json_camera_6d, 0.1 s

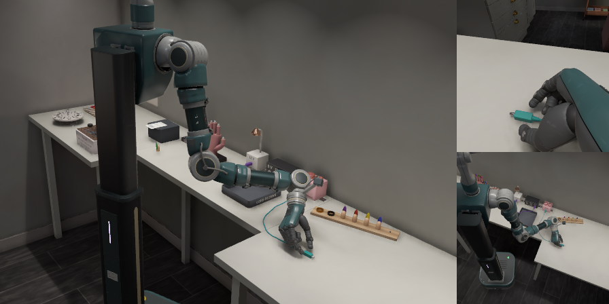R 238 296 1401, 39 91 -15, -74 22 -64, 16, tips 15 25 124, 15 69 125, 7 43 74, -10 40 66, -21 39 60. Base. Camera 823, 4 -92 -38
{"arm": {"position": [0.238, 0.296, 1.401], "rotation": [0.548, -0.357, -0.757, -0.740, 0.216, -0.638], "gripper": 0.016, "thumb": [0.015, 0.025, 0.124], "index": [0.015, 0.069, 0.125], "middle": [0.007, 0.043, 0.074], "ring": [-0.010, 0.040, 0.066], "little": [-0.021, 0.039, 0.060]}, "base": [0.000, 0.000, 0.000]}

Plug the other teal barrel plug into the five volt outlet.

{"arm": {"position": [0.238, 0.305, 1.402], "rotation": [0.545, -0.353, -0.761, -0.744, 0.214, -0.632], "gripper": 0.016, "thumb": [0.015, 0.025, 0.124], "index": [0.015, 0.069, 0.125], "middle": [0.007, 0.043, 0.074], "ring": [-0.010, 0.040, 0.066], "little": [-0.021, 0.039, 0.060]}, "base": [0.000, 0.000, 0.000]}
